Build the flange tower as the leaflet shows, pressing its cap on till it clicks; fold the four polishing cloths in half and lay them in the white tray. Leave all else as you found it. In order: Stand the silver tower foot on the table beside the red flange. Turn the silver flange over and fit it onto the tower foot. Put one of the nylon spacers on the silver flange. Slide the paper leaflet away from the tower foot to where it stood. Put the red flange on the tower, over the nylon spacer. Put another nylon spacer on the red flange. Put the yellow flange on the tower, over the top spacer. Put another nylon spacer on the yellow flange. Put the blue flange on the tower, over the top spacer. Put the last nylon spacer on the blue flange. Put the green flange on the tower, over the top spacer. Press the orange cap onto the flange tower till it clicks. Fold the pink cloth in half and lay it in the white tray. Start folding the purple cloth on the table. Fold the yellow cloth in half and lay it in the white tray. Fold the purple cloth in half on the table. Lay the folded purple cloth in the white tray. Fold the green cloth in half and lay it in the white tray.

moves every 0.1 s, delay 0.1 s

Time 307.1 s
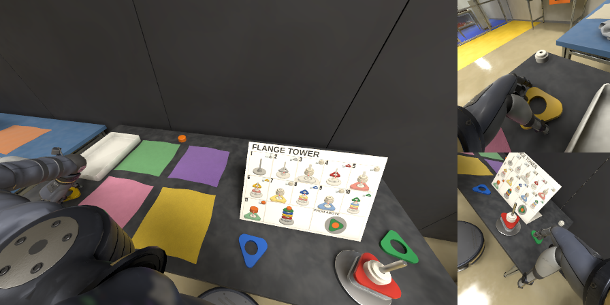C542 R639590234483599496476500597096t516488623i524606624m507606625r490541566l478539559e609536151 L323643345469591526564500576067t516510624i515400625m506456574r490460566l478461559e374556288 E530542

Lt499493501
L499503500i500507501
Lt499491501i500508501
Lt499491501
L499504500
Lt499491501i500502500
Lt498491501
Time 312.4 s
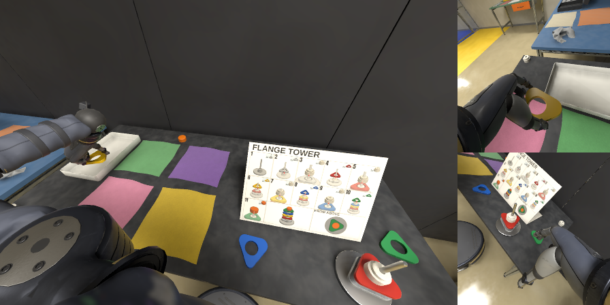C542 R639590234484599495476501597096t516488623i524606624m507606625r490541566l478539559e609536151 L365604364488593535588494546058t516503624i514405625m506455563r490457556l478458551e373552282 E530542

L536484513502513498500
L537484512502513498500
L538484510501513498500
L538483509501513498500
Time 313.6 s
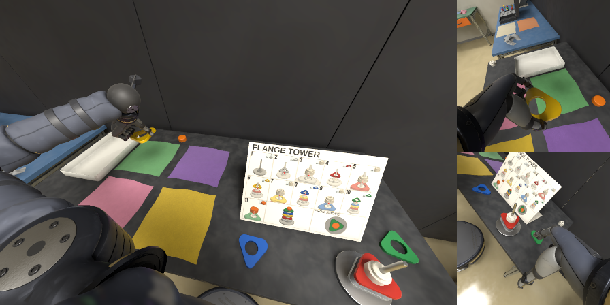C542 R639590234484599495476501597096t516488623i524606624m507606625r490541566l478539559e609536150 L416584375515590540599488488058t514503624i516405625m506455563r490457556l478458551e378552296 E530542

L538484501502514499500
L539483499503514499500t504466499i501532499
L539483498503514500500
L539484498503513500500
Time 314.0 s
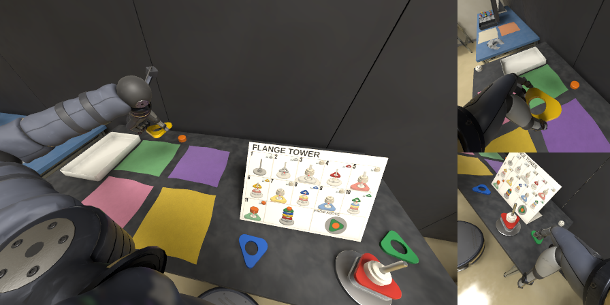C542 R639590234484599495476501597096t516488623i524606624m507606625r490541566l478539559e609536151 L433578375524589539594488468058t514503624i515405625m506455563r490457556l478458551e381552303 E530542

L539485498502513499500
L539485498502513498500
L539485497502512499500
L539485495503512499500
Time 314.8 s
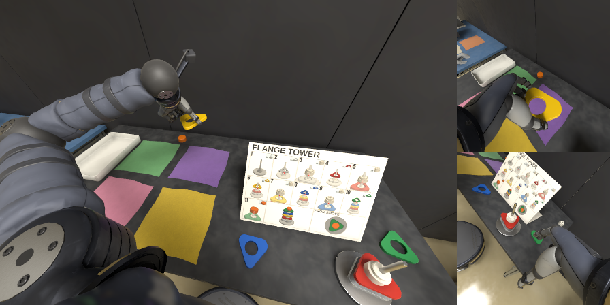C542 R639590234484599495476501597096t516488623i524606624m507606625r490541566l478539559e609536151 L468565371539586534575492434058t515503624i514405625m506455563r490457556l478458551e393550320 E530542

L538487489502512499500
L539487489502512499500
L538487488502511500500
L538488487502511500500e524489516
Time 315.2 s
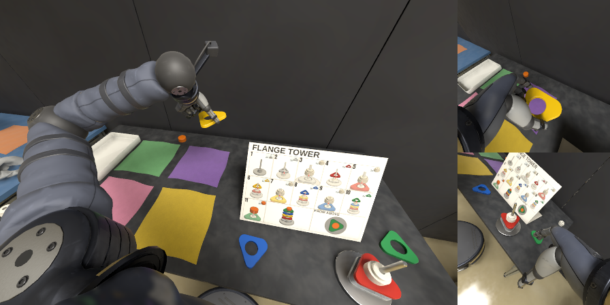C542 R639590234484599495476501597096t516488623i524606624m507606625r490541566l478539559e609536151 L485560366545584529562494421058t515503624i514405625m506455563r490457556l478458551e403547328 E530542

L538489485502511500500
L537489483502511500500
L536490482502511500500
L536492481502511500500
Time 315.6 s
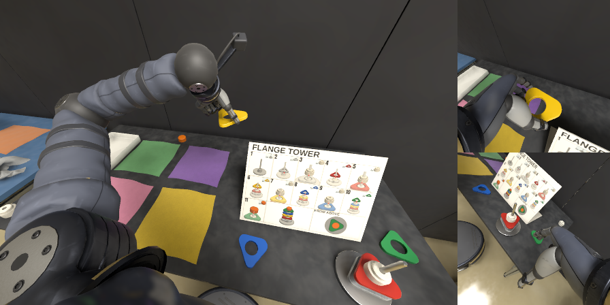C542 R639590234484599495476501597096t516488623i524606624m507606625r490541566l478539559e609536151 L502556359549584524548497412058t515503624i514405625m506455563r490457556l478458551e414543335 E530542

L536494481501510500500
L537497481501510500500e527485508
L537499481501510501500e527480505
L536501480501509501500e529486506
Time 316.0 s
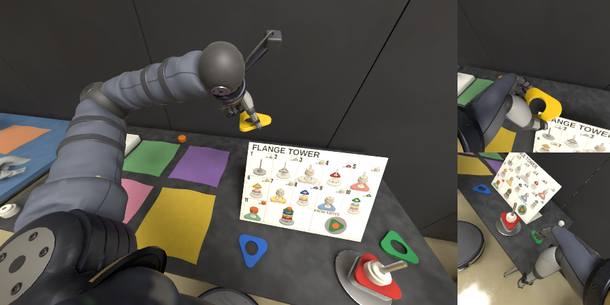C542 R639590234484599495476501597096t516488623i524606624m507606625r490541566l478539559e609536150 L518554350551584518534499406058t515503624i514405625m506455563r490457556l478458551e427539340 E530542

L535502479500509501500e532494507
L535503478500509501500e533496506
L534504477501510501500e533496504
L533504475501509501500e532495503
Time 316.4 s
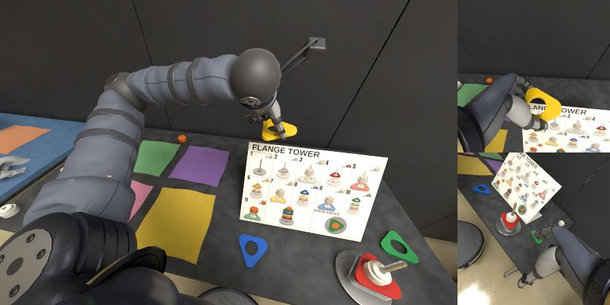C542 R639590234484599495476501597096t516488623i524606624m507606625r490541566l478539559e609536150 L534556341551585511521501402058t515503624i514405625m506455563r490457556l478458551e441534342 E530542

L532506475500509501500e534497501
L532509476500509501500e533499500
L532512477500508501500e533501499
L532513478500508501500e533502498
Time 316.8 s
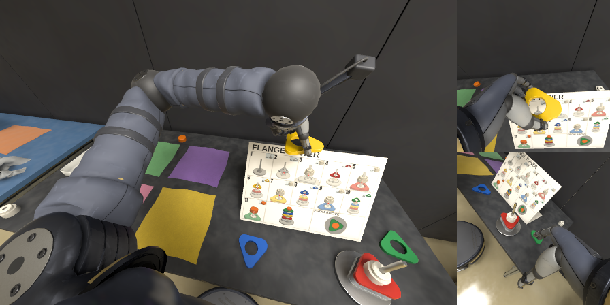C542 R639590234484599495476501597096t516488623i524606624m507606625r490541566l478539559e609536151 L548560330550586505507502400058t515503624i514405625m506455563r490457556l478458551e456533343 E530542

L531514477499508501500e532504497
L530514475499507501500e533503495
L529514474500507501500e532504494
L528514473500508501500e531505493
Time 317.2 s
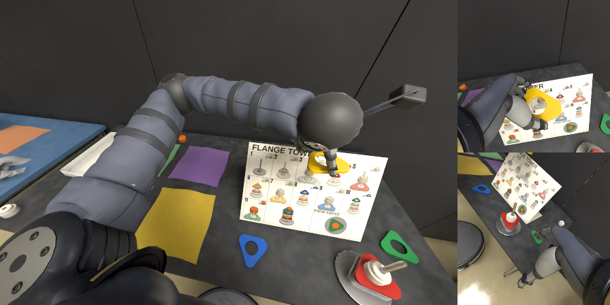C542 R639590234484599495476501597096t516488623i524606624m507606625r490541566l478539559e609536151 L562566319549587499496501400058t515503624i514405625m506455563r490457556l478458551e471534341 E530542

L526515472500508501500e530505492
L525515471500507500500e530504490
L525516472500507500500
L525516473500507501500
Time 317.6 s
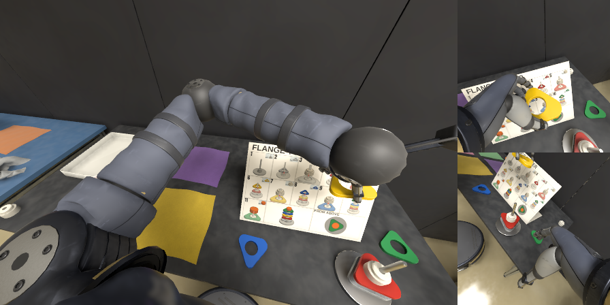C542 R639590234484599495476501597096t516488623i524606624m507606625r490541566l478539559e609536151 L573574306547588494485501401058t515503624i514405625m506455563r490457556l478458551e485536337 E530542

L526517473500507501500
L525518472500507500500
L523518471500507500500e526508485
L522517470500507500500e525507484
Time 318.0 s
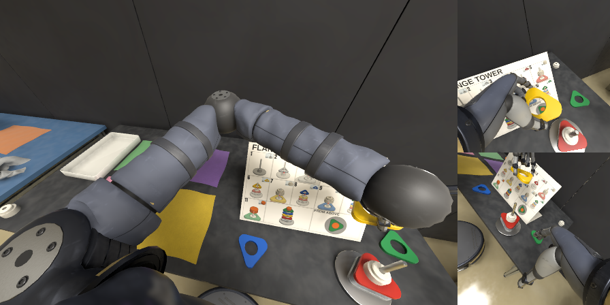C542 R639590234484599495476501597096t516488623i524606624m507606625r490541566l478539559e609536151 L584582294545589489474501403058t515503624i514405625m506455563r490457556l478458551e497541332 E530542

L521515469500507500500e524507483
L520516468500507500500e524514482
L519515468500507500500e523518482
L514512473500505500500e518510484
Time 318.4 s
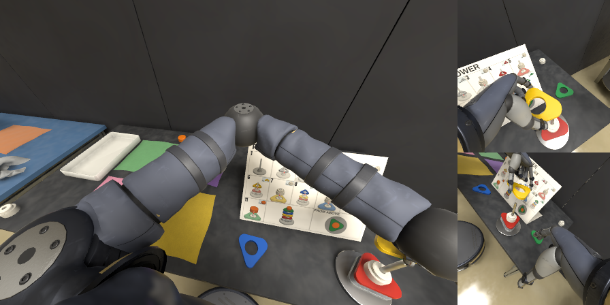C542 R639590234484599495476501597096t516488623i524606624m507606625r490541566l478539559e609536151 L594589280543589485464501407058t515503624i514405625m506455563r490457556l478458551e508545324 E530542

L509507482500504499500
L504503491
hold
hold
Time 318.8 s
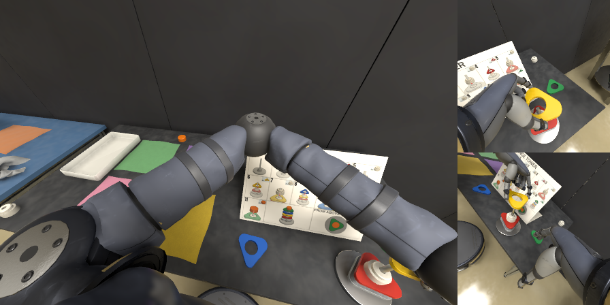C542 R639589234483599496476500597096t516488623i524606624m507606625r490541566l478539559e609536151 L597592273542589483460502408058t515503624i514405625m506455563r490457556l478458551e514548319 E530542

hold
hold
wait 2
L498498499
hold
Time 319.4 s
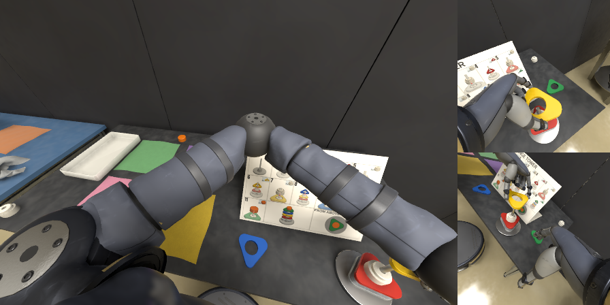C542 R639589234483599496476500597096t516488623i524606624m507606625r490541566l478539559e609536151 L597592273542589483460502408058t515503624i514405625m506455563r490457556l478458551e514548319 E530542

hold
hold
L500505500
L500512501
L499520501e500518502
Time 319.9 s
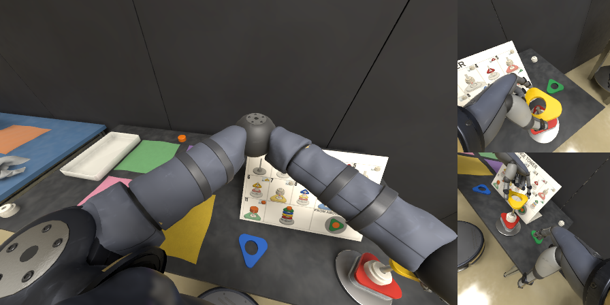C542 R639589234483599496476500597096t516488623i524606624m507606625r490541566l478539559e609536151 L597593273542589483460502408058t515503624i514405625m506455563r490457556l478458551e514548319 E530542

L499524501e500529500
L499526500e498535500
L499527500e497534499
L499527501e496532498
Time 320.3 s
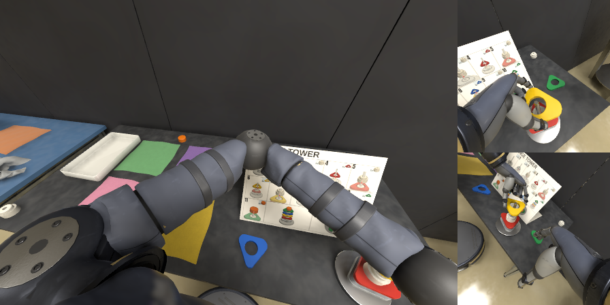C542 R639590234483599496476500597096t516488623i524606624m507606625r490541566l478539559e609536151 L597604273542589483460502408058t515503624i514405625m506455563r490457556l478458551e514560319 E530542

L499525501500501500500e495530498
L499518500e495525498
L499512500e497518497
L500505500
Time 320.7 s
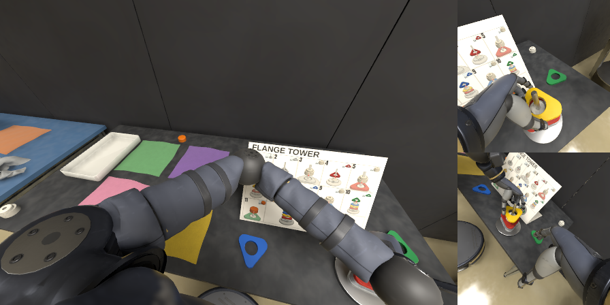C542 R639590234483599495476500597096t516488623i524606624m507606625r490541566l478539559e609536151 L597615273542589483459502409058t515503624i514405625m506455563r490457556l478458551e512573318 E530542

hold
hold
hold
L499499499
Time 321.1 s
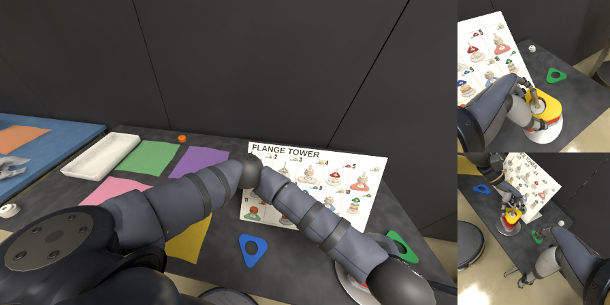C542 R639590234483599496476500597096t516488623i524606624m507606625r490541566l478539559e609536151 L597617274542589483459502409058t515503624i514405625m506455563r490457556l478458551e511575317 E530542

Le499507498
hold
hold
hold
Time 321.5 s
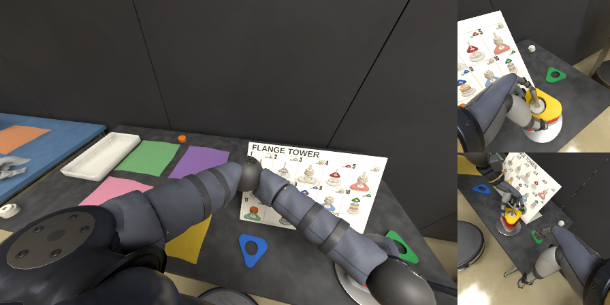C542 R639590234483599496476500597096t516488623i524606624m507606625r490541566l478539559e609536151 L597617273542589483459502409058t515503624i514405625m506455563r490457556l478458551e511577317 E530542

hold
L500499500
L500501500
L499502500
L499502500
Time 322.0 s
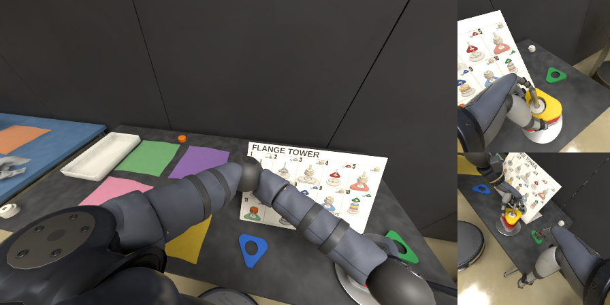C542 R639590234483599496476500597096t516488623i524606624m507606625r490541566l478539559e609536151 L598618273542589483459502409058t515503624i514405625m506455563r490457556l478458551e511577317 E530542

L499502500
L499502500
L499502500
L500502500
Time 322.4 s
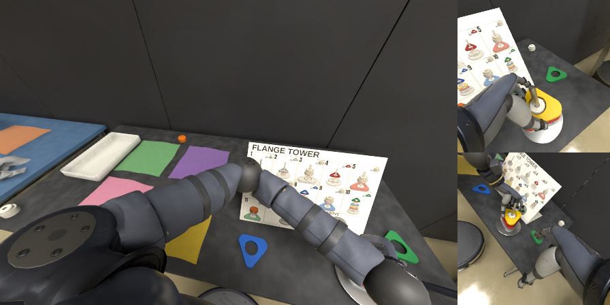C542 R639590234483599496476500597096t516488623i524606624m507606625r490541566l478539559e609536151 L597619273542589483459502409058t515503624i514405625m506455563r490457556l478458551e511578317 E530542

L500502500
L499502500
L499502500
Lt500466499
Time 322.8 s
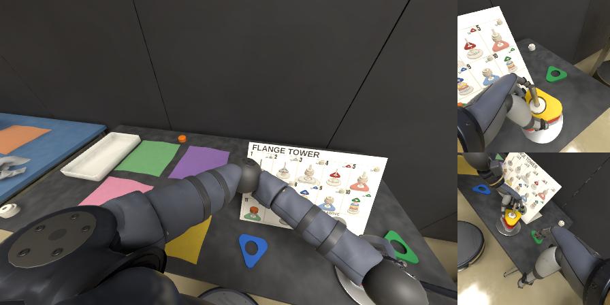C542 R639590234484599496476500597096t516488623i524606624m507606625r490541566l478539559e609536151 L598620273542589483459502409058t517503624i514405625m506455563r490457556l478458551e511579317 E530542

hold
L500500499
L499500499
L499500500
L500499501
hold
L500498501
L501497501t499466499i503532499
L501499501
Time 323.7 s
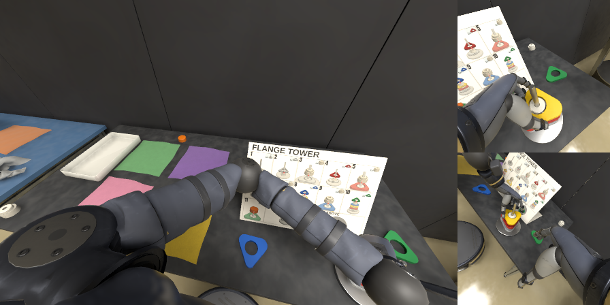C542 R639590234484599496476500597096t516488623i524606624m507606625r490541566l478539559e609536151 L597619274542589483459501409058t516503624i514405625m506455563r490457556l478458551e511579317 E530542

L500500500
L500501500
L499502500
L499501499
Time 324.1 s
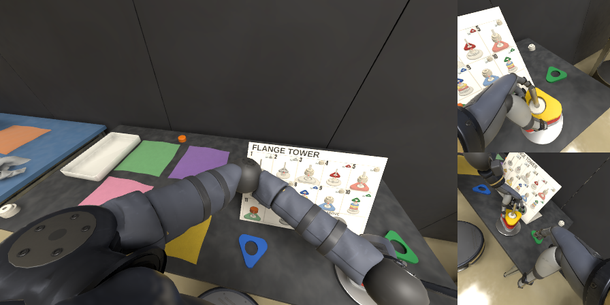C542 R639590234484599496476500597096t516488623i524606624m507606625r490541566l478539559e609536151 L598620274542589483459501409058t514503624i516405625m506455563r490457556l478458551e511579317 E530542

hold
L500500498
L499499498t502466499i501532499
L499499498
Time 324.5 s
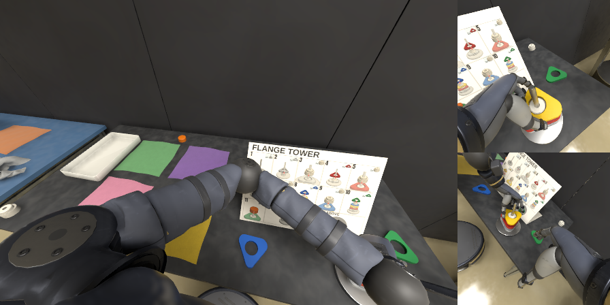C542 R639590234484599495476500597096t516488623i524606624m507606625r490541566l478539559e609536151 L598620273542589483459501409058t515503624i516405625m506455563r490457556l478458551e511579316 E530542

L499498498
hold
L499500500
L499501501
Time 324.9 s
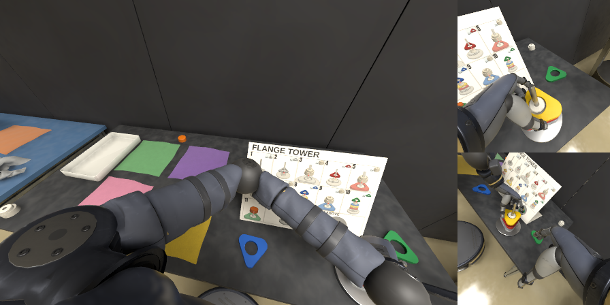C542 R639590234483599495476500597096t516488623i524606624m507606625r490541566l478539559e609536151 L597619273542589483459501409058t515503624i515405625m506455563r490457556l478458551e511579316 E530542

Lt503466499
L499501501
L500501501
L500500501
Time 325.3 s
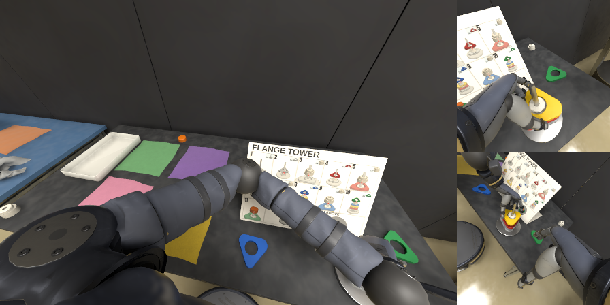C542 R639590234484599496476500597096t516488623i524606624m507606625r490541566l478539559e609536151 L597620273542589482459501409058t516503624i515405625m506455563r490457556l478458551e511579317 E530542

L499499501
hold
L499501501
hold
L499501500
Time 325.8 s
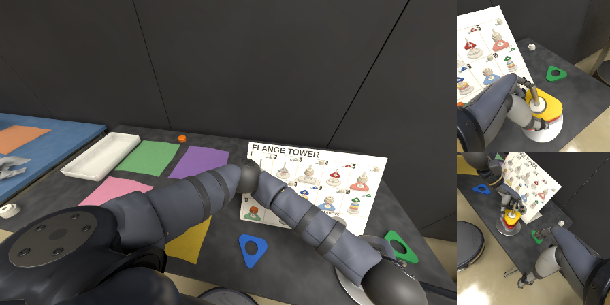C542 R639590234483599496476500597096t516488623i524606624m507606625r490541566l478539559e609536151 L597620273542589482459501409058t517503624i515405625m506455563r490457556l478458551e510579317 E530542

L500501501
L500500502
L499500501t499466499
hold
L500501500
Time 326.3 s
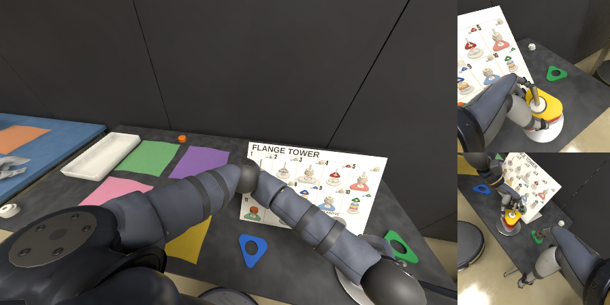C542 R639590234483599496476500597096t516488623i524606624m507606625r490541566l478539559e609536151 L597620274542589483459501409058t518503624i515405625m506455563r490457556l478458551e510579317 E530542

hold
L500502500
L500501501
L501500502
L501500501
Lt498466499
L500501500
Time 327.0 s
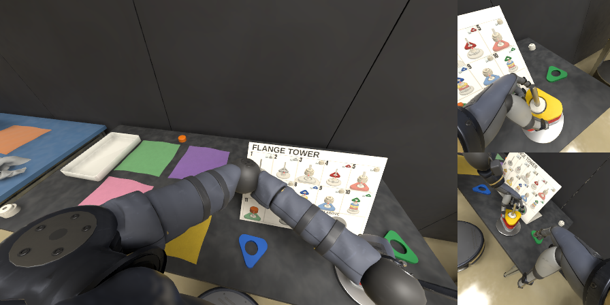C542 R639590234484599496476500597096t516488623i524606624m507606625r490541566l478539559e609536151 L597620274542589482459501409058t517503624i515405625m506455563r490457556l478458551e510579317 E530542

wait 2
L501500501
L502500502
hold
L501499500
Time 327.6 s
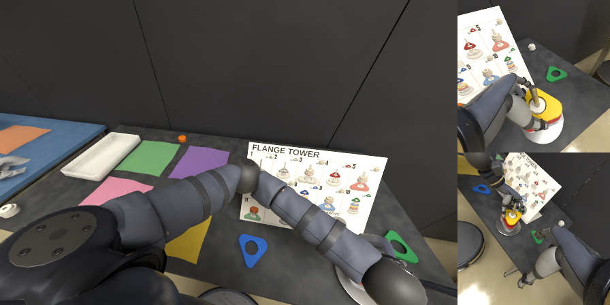C542 R639590234484599496476500597096t516488623i524606624m507606625r490541566l478539559e609536151 L598620274542589482459501409058t516503624i515405625m506455563r490457556l478458551e510579317 E530542

L502498500
hold
L500498498
L500498498
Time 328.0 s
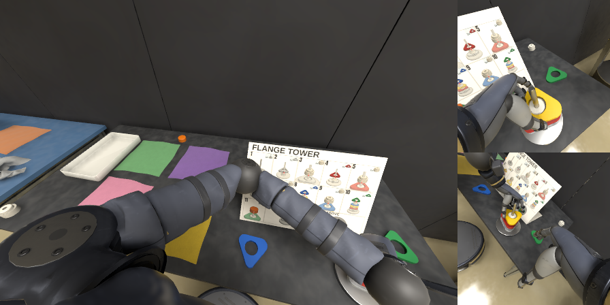C542 R639590234483599496476500597096t516488623i524606624m507606625r490541566l478539559e609536151 L598619274542589482459501409058t514503624i515405625m506455563r490457556l478458551e511579317 E530542

L500500499
L500501500t504466499
L499501500
L499502500
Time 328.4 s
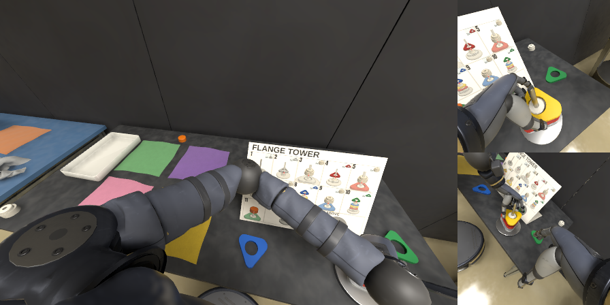C542 R639590234484599496476500597096t516488623i524606624m507606625r490541566l478539559e609536151 L598619274542589483459502409058t515503624i515405625m506455563r490457556l478458551e511579316 E530542

hold
hold
L500499498
L500499497
hold
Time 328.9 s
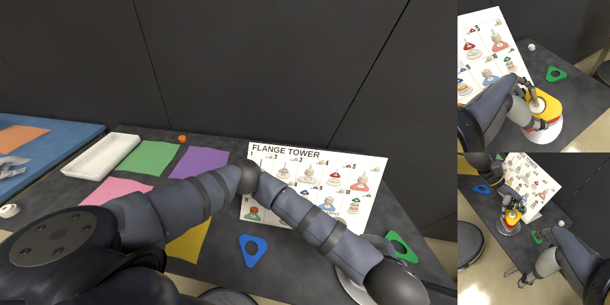C542 R639590234484599496476500597096t516488623i524606624m507606625r490541566l478539559e609536151 L598620273542589482459501409058t516503624i515405625m506455563r490457556l478458551e511580316 E530542

L499498498
L499499499
L499500499
L500501499
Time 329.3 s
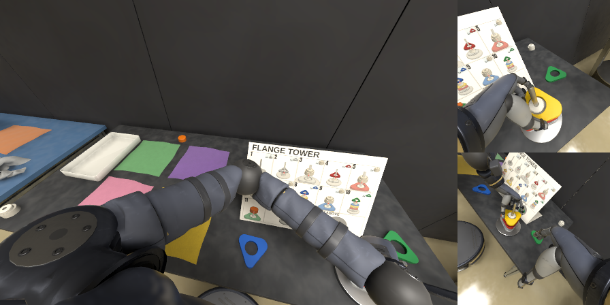C542 R639590234483599495476500597096t516488623i524606624m507606625r490541566l478539559e609536151 L598619273542589483459501409058t516503624i515405625m506455563r490457556l478458551e511580316 E530542

L500501500
L499501500
hold
L499499499
hold
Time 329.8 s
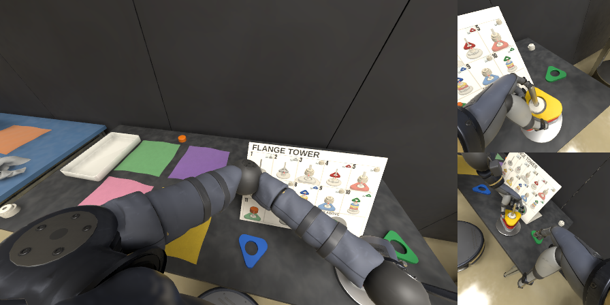C542 R639590234484599495476500597096t516488623i524606624m507606625r490541566l478539559e609536151 L598620273542589482459501409058t516503624i515405625m506455563r490457556l478458551e511580316 E530542

L499499500
L498498500
L498499500
L498500500
L499501500
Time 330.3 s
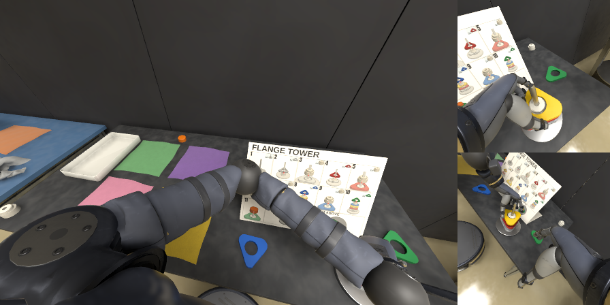C542 R639590234483599495476500597096t516488623i524606624m507606625r490541566l478539559e609536151 L597620273542589483459502409058t516503624i515405625m506455563r490457556l478458551e510580316 E530542

L499501500
hold
L499502499t499466499
L500502500
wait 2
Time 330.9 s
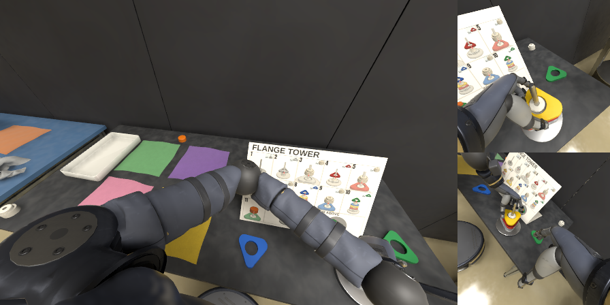C542 R639590234484599496476500597096t516488623i524606624m507606625r490541566l478539559e609536151 L597620273542589482459501409058t517503624i515405625m506455563r490457556l478458551e511580316 E530542

hold
hold
L499500501
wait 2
L499501500
hold
L500502500
L499501501
L498500502
L499500501
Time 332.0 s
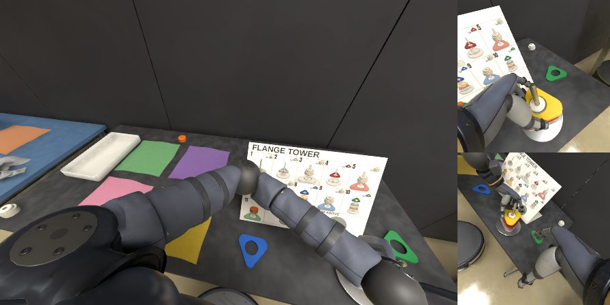C542 R639590234484599496476500597096t516488623i524606624m507606625r490541566l478539559e609536151 L597620273542589482459501409058t517503624i515405625m506455563r490457556l478458551e510580317 E530542

hold
L500501500
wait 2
L500500502
L500500503
